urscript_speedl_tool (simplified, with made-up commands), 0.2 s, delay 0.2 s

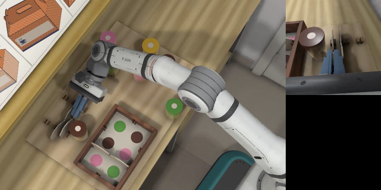R -218 1268 394, -45 56 -69, -84 0 55, 2. Base. Camera 1334, 0 94 34, 100 0 0

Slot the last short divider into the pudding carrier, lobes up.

speedl(in_tool([0.099, 0.002, -0.064, -0.04, 0.00, 0.03]), a=5)
rq_move(255)
set_base([0.000, 0.000, 0.00])
